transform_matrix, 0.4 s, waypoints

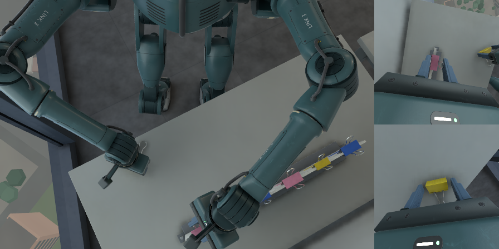R 479 -137 27, 9 -3 -100, -33 -94 0, 67. L 641 57 200, 28 -31 -91, -86 -49 -10, 29. Base. Camera 587 25 1003, -24 0 -97, -4 100 1
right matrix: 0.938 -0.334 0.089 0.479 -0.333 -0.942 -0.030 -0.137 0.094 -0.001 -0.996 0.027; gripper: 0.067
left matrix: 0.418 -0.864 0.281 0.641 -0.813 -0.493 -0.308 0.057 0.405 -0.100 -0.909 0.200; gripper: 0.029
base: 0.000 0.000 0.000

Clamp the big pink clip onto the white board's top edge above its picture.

right matrix: 0.938 -0.335 0.090 0.478 -0.333 -0.942 -0.030 -0.137 0.095 -0.002 -0.995 0.013
left matrix: 0.418 -0.864 0.283 0.643 -0.813 -0.494 -0.308 0.059 0.406 -0.101 -0.908 0.173; gripper: 0.020
